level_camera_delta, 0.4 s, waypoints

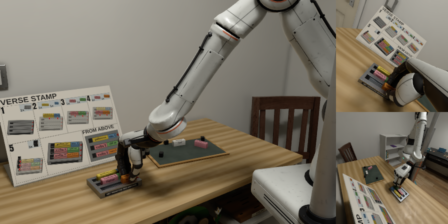R -118 502 941, -11 99 13, -57 -17 80, 13, tips 21 50 176, 34 84 177, 9 85 177, -14 61 80, -31 60 72. Camera 548, 1 29 96, 100 -2 0

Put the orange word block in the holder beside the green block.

R500500500500500500505t500497501i500503500m500503500r500500500l501500500
